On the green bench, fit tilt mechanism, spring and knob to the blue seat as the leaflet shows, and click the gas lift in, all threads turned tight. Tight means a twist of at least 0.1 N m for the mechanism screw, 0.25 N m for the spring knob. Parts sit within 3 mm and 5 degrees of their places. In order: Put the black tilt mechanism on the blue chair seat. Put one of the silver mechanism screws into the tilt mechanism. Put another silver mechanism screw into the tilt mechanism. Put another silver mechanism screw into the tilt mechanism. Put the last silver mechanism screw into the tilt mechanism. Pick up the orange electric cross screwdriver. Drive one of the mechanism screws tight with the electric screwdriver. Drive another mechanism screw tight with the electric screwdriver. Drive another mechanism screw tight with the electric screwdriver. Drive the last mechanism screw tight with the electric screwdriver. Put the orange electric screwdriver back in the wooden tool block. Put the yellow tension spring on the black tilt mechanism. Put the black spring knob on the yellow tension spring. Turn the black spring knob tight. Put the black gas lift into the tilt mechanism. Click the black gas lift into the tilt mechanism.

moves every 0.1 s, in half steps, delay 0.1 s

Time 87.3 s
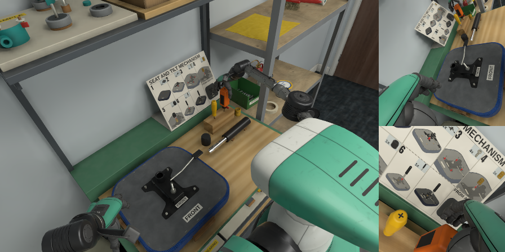C544 R534706522500600500431500572077t515501624i521593626m504593625r488593622l474591609e598663436 L449656320500600500498500400096t515512623i521394624m504394625r487393622l472396602e472658233

R500536500
hold
hold
hold
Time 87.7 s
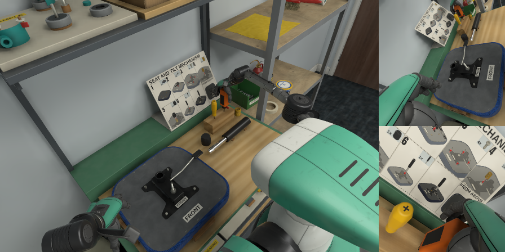C544 R534711522500600500431500572076t515501624i521592625m504593625r488593622l473591609e598667435 L449656320500600500498500400096t515512623i521394624m504394625r487393622l472396602e472658233

Rt500506500i500495500m500495500r500496500l499495501
Rl499495501
Rt500506500i500495500m500495500r500496500l499497500
Rt500505500i500495500m500495500r500496500l499501499
Rt500505500i500495500m500495500r500496500l499503498
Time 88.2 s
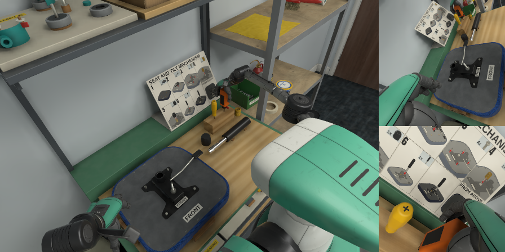C544 R534711522500600500431500573065t515507624i521587625m504588625r488589622l473583611e598666435 L449656320500600500498500400096t515512623i521394624m504394625r487393622l472396602e472658233

Rt500505500i500495500m500495500r500496500l499504498
Rt500505500i500495500m500495500r500496500l499508498
Rt500505500i500495500m500495500r500495500
Ri500495500m500495500r500495500
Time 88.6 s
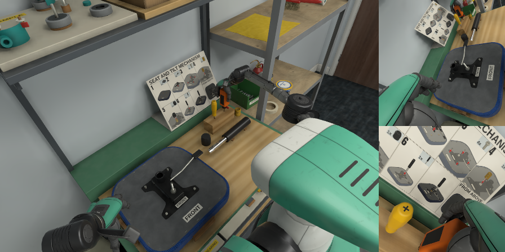C544 R534711522500600500431500573053t515513624i521581625m504581625r488584622l473586610e598666435 L449656320500600500498500400096t515512623i521394624m504394625r487393622l472396602e472658233

Rt500504500i500495500m500495500r500495500
Rt500504500i500495500m500495500r500495500
Ri500495500m500495500r500495500
Rt500499500i500495500m500495500r500495500
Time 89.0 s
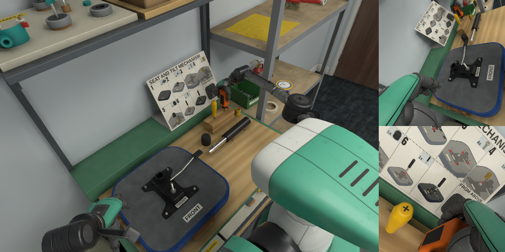C544 R534711522500600500431500573043t515517624i521575625m504575625r488577622l472590609e598666435 L449656320500600500498500400096t515512623i521394624m504394625r487393622l472396602e472658233

Ri500495500m500495500r500494500
Ri500499500m500495500r500494500
Rm500495500r500494500
Rt500502500i500499500m500500499r500493500
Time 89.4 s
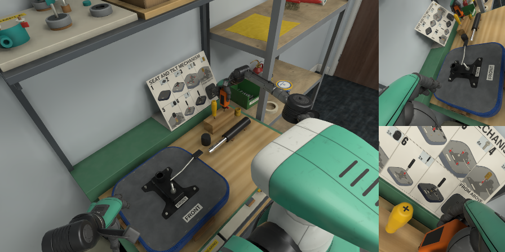C544 R534711522500600500431500573041t515515624i521571626m504570625r488570622l472590609e598666435 L449656320500600500498500400096t515512623i521394624m504394625r487393622l472396602e472658233

Rt501521496i500489497m500496498
Rt503539489i500479494m500492497r500495498l500499500
Rt505550480i499474491m500487496r500491497l500498501
Rt504548481l500498501
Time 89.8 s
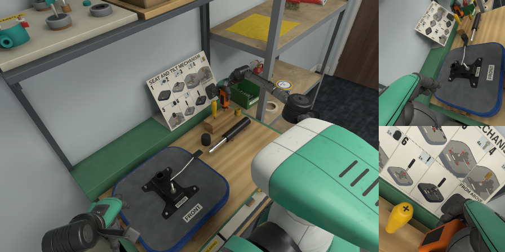C544 R534711522500600500431500572036t516518624i521569625m504569625r488568622l472589609e598667435 L449656320500600500498500400096t515512623i521394624m504394625r487393622l472396602e472658233

Rt504548480i499472490m501485495l500497501
Rt502547480i501471489l500499500
hold
Rt500547479
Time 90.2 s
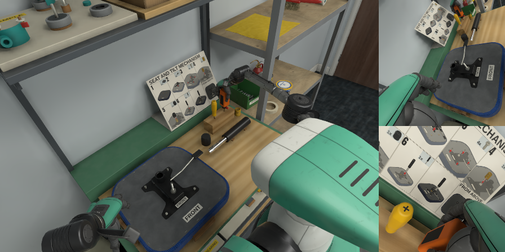C544 R534711522500600500431500573035t519519624i520570625m504568625r487566622l472585610e598666435 L449656320500600500498500400096t515512623i521394624m504394625r487393622l472396602e472658233

R500490500
R500470500
R498440500
R498412498
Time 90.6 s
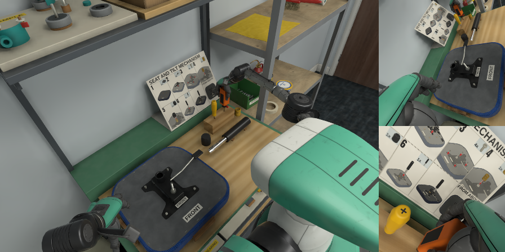C544 R534708522500600500431500573035t518519624i522569625m504568625r487567622l473584611e598666435 L449656320500600500498500400096t515512623i521394624m504394625r487393622l472396602e472658233

R498396498
R498390498
R495390493t499548479r501492497
R491392487
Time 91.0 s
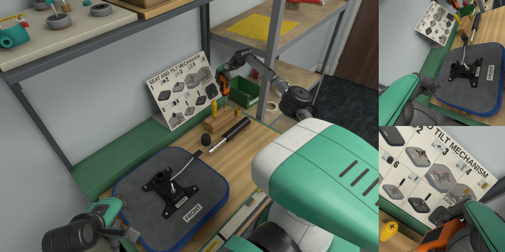C544 R534686522500600500431500572035t518519624i522569625m504568625r487567622l473584611e594657435 L449656320500600500498500400096t515512623i521394624m504394625r487393622l472396602e472658233

R483398476500498498500
R471404460
R458420445500496500500e505462491
R450442432500496500500e530478500 Le502494500
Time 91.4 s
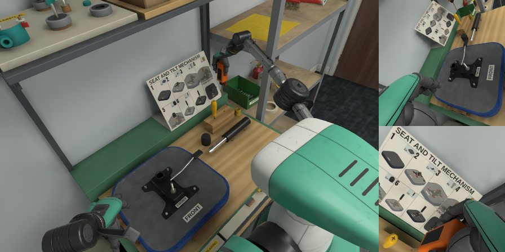C544 R529665516500600500430500572035t517519624i522569625m504569625r488568622l473584611e587646432 L449656320500600500498500400096t515512623i521394624m504394625r487393622l472396602e472658233

R443468421500496500500e534490502
R438492414500494500500
R434508414500494500500
R434516416500494500500
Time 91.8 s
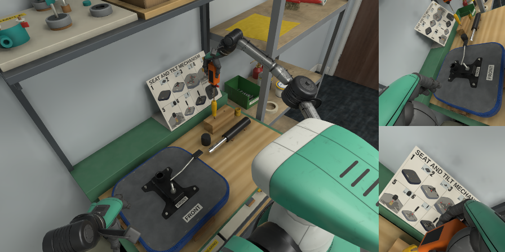C544 R517659500500600500428500569035t517519624i522569625m504569625r488568622l473584611e594645433 L449656320500600500498500400096t515512623i521394624m504394625r487393622l472396602e472658233

R436524414
R438524414498496500500
R436524414498494500500e486500496
R436526416500494500500e480496498
